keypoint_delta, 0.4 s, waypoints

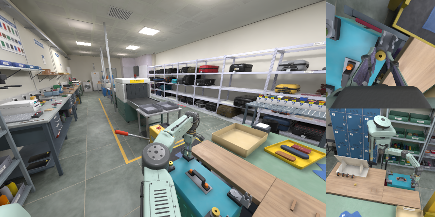R 169 484 610, 0 100 0, 55 0 83, 25. Base. Head 37 17. Camera 535, 0 29 96, 100 0 0

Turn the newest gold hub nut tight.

R499500500469499516530499486
